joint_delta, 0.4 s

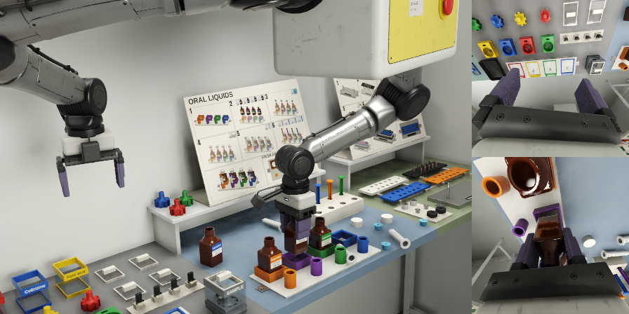R joints 16 41 -71 104 30 -72 -11, 283 -193 947, 0 0 -100, 96 -27 0, 42. L joints 80 46 -110 105 74 -66 36, 472 231 1159, 0 0 -100, -47 -88 0, 94. Torso joints 676. Base. Camera -389 795 1486, 63 -73 -28, -77 -64 -5

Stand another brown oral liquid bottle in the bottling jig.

R504498491493499507474490
